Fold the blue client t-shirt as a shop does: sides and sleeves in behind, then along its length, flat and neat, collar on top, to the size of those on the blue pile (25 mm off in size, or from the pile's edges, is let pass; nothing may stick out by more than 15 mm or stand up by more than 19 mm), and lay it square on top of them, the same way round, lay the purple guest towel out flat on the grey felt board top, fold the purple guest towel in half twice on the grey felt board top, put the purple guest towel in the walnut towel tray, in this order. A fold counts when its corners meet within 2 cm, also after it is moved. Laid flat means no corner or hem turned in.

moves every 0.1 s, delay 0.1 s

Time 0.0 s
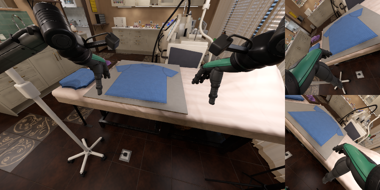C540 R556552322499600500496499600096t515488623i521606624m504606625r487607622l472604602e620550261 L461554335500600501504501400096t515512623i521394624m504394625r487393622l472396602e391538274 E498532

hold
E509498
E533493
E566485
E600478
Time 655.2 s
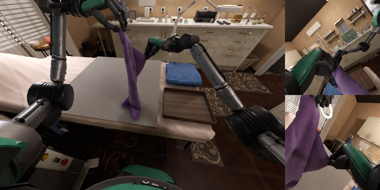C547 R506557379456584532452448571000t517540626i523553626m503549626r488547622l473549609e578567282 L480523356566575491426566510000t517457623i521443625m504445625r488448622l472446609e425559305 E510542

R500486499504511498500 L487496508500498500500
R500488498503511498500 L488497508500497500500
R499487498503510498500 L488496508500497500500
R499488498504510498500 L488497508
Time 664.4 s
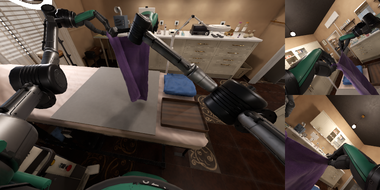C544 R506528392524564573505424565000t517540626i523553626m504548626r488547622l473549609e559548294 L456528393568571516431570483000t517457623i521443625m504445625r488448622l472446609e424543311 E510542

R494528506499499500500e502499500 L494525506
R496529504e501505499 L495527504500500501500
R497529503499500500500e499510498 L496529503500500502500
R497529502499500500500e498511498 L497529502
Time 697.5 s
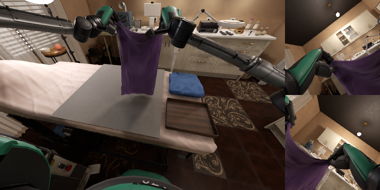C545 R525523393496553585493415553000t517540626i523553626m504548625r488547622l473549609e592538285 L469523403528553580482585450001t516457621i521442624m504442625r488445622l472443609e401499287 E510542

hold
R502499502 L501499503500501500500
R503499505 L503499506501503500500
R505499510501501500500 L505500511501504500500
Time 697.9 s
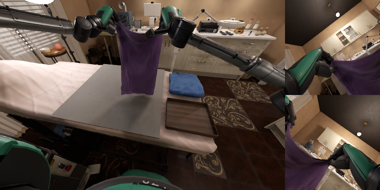C545 R525523394496553585493415553000t517540626i523553626m504548625r488547622l473549609e592538285 L469523403529553580482585450001t516457621i521442624m504442625r488445622l472443609e401500287 E510542

R507499514502501500500 L506501514500506499500e500520513
R509499516 L507500518501507499500e501525516
R510499518502501500500 L507500520501507499500e503527517
R511498519 L510499521501508499500e507527519
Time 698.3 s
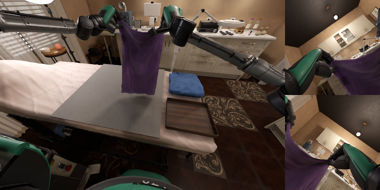C545 R528522399497552586493415551000t517540626i523553626m504548625r488547622l473549609e590538286 L472522409535552578478585452000t517457621i521442624m504442625r488445622l472443609e401506292 E510542

R511498518502501500500 L510500520501508500500e508533520
R509497514 L508499516502506500500e506532515
R506500510502500501500 L504501511501504499500e505530513
R504498507 L509497507501505499500
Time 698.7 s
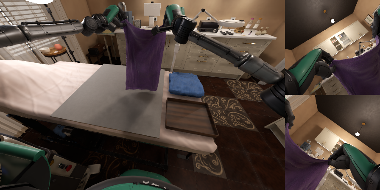C545 R532521406498550587494413550000t517540626i523553626m504548625r488547622l473549609e587538287 L476523417543552574474586456000t517457622i521442625m504442625r488445622l472443609e404518299 E510542

R504499506501501500500 L509497507501504500500
R505499508501501500500 L503498510501503500500
R506499510501501500500 L501498512502503499500
R507499512501501500500 L500501514501504499500i500506498
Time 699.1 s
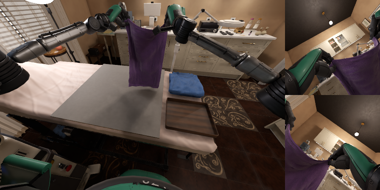C545 R534521410498548588494412548000t517540626i523553626m504548625r488547622l473549609e586538288 L479522421547551572471586458000t517457622i521442625m504442625r488445622l472443609e409533304 E510542

R505498510 L503498511501504499500m500503499
R505499507501500500500 L504497507501503499500
L503497503l501501500
R501499500
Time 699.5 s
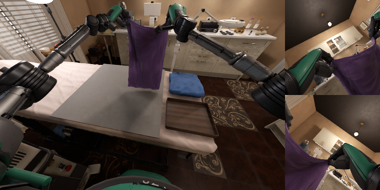C545 R536521414499547588495412547000t517540626i523553626m504548625r488547622l473549609e583538289 L479523425551551569470586459000t517457622i521442625m504443625r488445622l472443609e418543308 E510542

hold
hold
hold
hold
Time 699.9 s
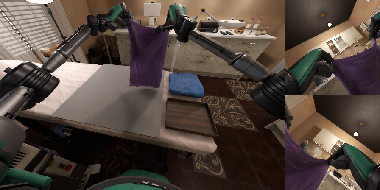C545 R536520414499547588495412547000t517540626i523553626m504548625r488547622l473549609e583538289 L480523426552550570470587460000t517457622i521442625m503443625r488445622l473444609e418544309 E510542

R500499499 L500498499
R500498499e501499501 Le502505501
Re502501501 L500498499e501506502
Re502504502 Le499506503
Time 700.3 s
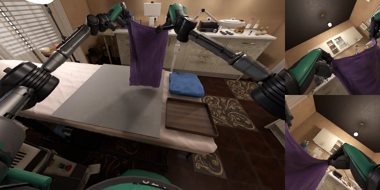C545 R536520414499547588495412547000t517540626i523553626m504548625r488547622l473549609e583538289 L480522426551550570470587460000t517457622i521442625m503443625r488445622l473444609e419544308 E510542

Re502506503 Le497504503
R500498500e502507503 Le497506503
Re502507504 Le497506504
R500497499e502508504 L500497499e497507504
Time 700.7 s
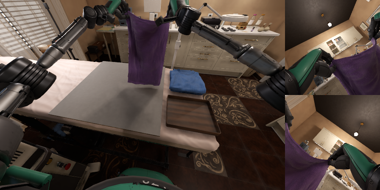C546 R536514412499547588495412547000t517540626i523553626m504548625r488547622l473549609e583534289 L479517424551550570470587460000t517457622i521442625m503443625r488445622l473444609e417541308 E510542

Re502509504 Le497508504
Re502510505 Le498508504
Re502510505 Le498509504
R501498500e502510505 Le498509505
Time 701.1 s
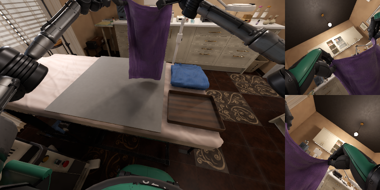C547 R535505409499547588495412547000t517540626i523553626m504548625r488547622l473549609e584529287 L479507421551550570470587460000t517457622i521442625m503443625r488445622l473444609e416535306 E510542

Re501511505 L499499499e498510505
Re501511505 Le499510505
R500498499501500500500e501510505 L500498500e500510505
R500500499e501511505 Le500511506
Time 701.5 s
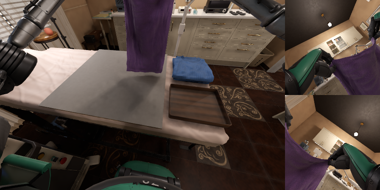C550 R535495405499547588495412547000t517540626i523553626m504548625r488547622l473549609e583524286 L478497417552550570470587460000t517457622i521442625m503443625r488445622l473444609e414529304 E510542

R500500500e500510505 L500500500e500511505
Re499508505 Le500509504
R500499500e499506503 Le500506503
Re500505502 L500501499e500505502
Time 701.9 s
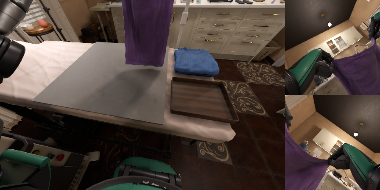C552 R534485401499547588494412547000t517540626i523553626m504548625r488547622l473549609e583518284 L477488413551550570470587460000t517457622i521442625m503443625r488445622l473444609e414524302 E510542

L500500499
R500500499
hold
hold
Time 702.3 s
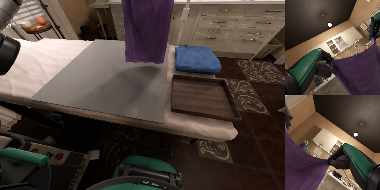C552 R533483400499546589494412546000t517540626i523553626m504548625r488547622l473549609e583517283 L477485412551550570470587460000t517457622i521442625m503443625r488445622l473444609e414522302 E510542

hold
hold
hold
hold
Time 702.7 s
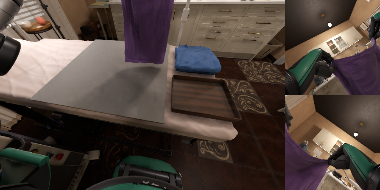C552 R533483400499546589494412546000t517540626i523553626m504548625r488547622l473549609e583517283 L477486412551550570470587460000t517457622i521442625m503443625r488445622l473444609e414522302 E510542

hold
hold
hold
hold
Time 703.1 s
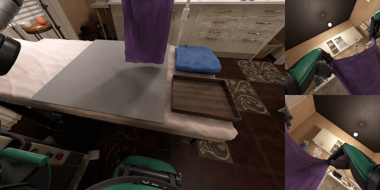C552 R534483400499546589494412546000t517540626i523553626m504548625r488547622l473549609e583517283 L477486412551550570470587460000t517457622i521442625m503443625r488445622l473444609e414523302 E510542

hold
hold
hold
hold
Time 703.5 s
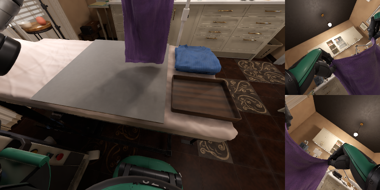C552 R534483400499547589494412546000t517540626i523553626m504548625r488547622l473549609e583517283 L477486412551550570470587460000t517457622i521442625m503443625r488445622l473444609e414523302 E510542

hold
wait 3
R501500501 L500500502500499500500
R501500504 L501500504500498500500
R502501507 L502501508500497500500
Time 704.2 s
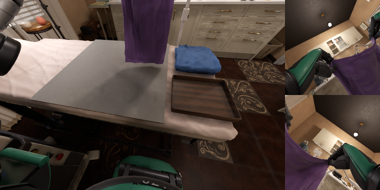C552 R534483401499546589494412546000t517540626i523553626m504548625r488547622l473549609e583517283 L477486412551550570471587460000t517457622i521442625m503443625r488445622l473444609e414522302 E510542

R502501509 L503501511500496500500
R503502512 L503501513500494500500
R504502513 L503501514500494500500
R505501513 L503502515500494500500
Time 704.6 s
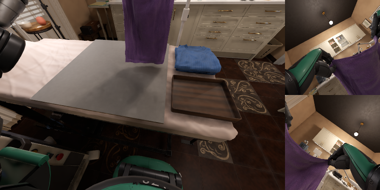C552 R535484405499547588494412546000t517540626i523553626m504548625r488547622l473549609e580517284 L477487417547550573473587458000t517457622i521442625m503443625r488445622l473444609e417521303 E510542

R505501513 L503502516500493500500
R504501514501501500500 L503501516501493500500
R504502514 L503501516501493500500
R504502514 L503502516500493500500
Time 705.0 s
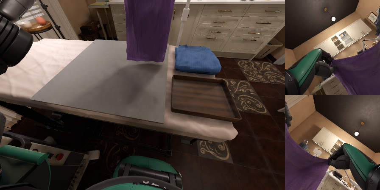C552 R537485410499546589495411546000t517540626i523553626m504548625r488547622l473549609e575517286 L479487423540550577477587456000t517457622i521442625m503443625r488445622l473444609e423518305 E510542

R504501513 L503501516500493500500
R504501512 L503501515500494500500t500494498
R504501510 L502501513500494500500
R503501507 L501501509500495500500
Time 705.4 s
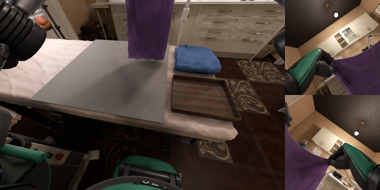C552 R538486416499546589495411546000t517540626i523553626m504548625r488547622l473549609e568515288 L480488430533550580481587454000t517457622i521442625m503442625r488445622l473444609e432516307 E510542

R501500505501500501500 L501500506r500501500
R501499502
hold
L499499500500499500500
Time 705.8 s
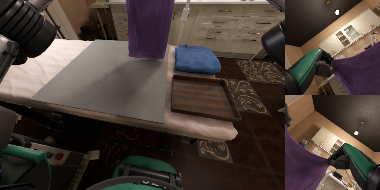C552 R539486419499545589495411545000t517540626i523553626m504548625r488547622l473549609e563515288 L480489433530550581483586453000t517457622i521442625m503442625r488446622l473444609e438515307 E510542

hold
hold
hold
hold
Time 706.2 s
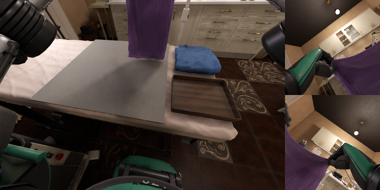C552 R539486419499545589496411545000t517540626i523553626m504548625r488547622l473549609e564515288 L480489433529550581484586453000t517457622i521442625m503442625r488446622l473444609e438515307 E510542

hold
hold
hold
hold
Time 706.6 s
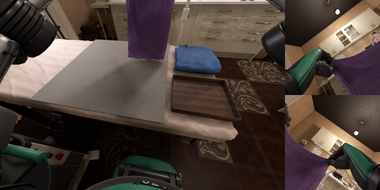C552 R539486419499545589496411545000t517540626i523553626m504548625r488547622l473549609e564515288 L480489433529550581484586453000t517457622i521442625m503442625r488446622l473444609e438515307 E510542

R499502498 L499502497
R498505495499500500500 L499505494501501500500
R498509491499501500500 L498509491
R498512488499501499500 L497512488e472510498
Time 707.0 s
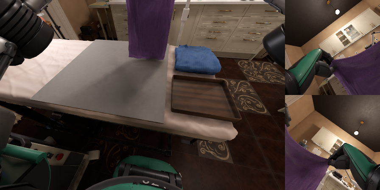C552 R539487418499546589496411546000t517540626i523553626m504548625r488547622l473549609e566516288 L480490432529550582483587453000t517457622i521442625m503442625r488446622l473444609e435516307 E510542

R498515485499501500500e526512497 L497515485500501500500
R497517483498501500500 L497517483500502500500
R496516481 L496516482501502499500
R496517481499501500500 L495517482
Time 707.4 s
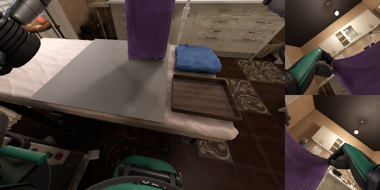C553 R538493412501547588496412547000t517540626i523553626m504548625r488547622l473549609e576520286 L479495426531549581482587454000t517457622i521442625m503442625r488446622l473444609e423521305 E510542

R496517482498501500500 L496517482500501500500
R496517483 L497517482499501501500
R496516482498500500500 L496517482
R496517482498500500500 L496516482498501500500
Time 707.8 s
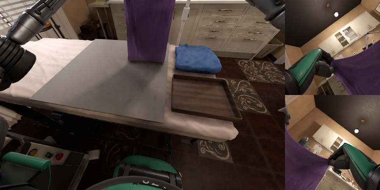C552 R536500404502549587496413549000t517540626i523553626m504548625r488547622l473549609e583526284 L477503419532549581482587454000t517457622i521442625m503442625r488446622l473444609e414530303 E510542

R496516482498500500500 L497517482498500500500
R496517482498500500500e513506494 L497516482498500501500
R496516482498500500500 L496518482
R496516482498500500500 L496516482498500501500
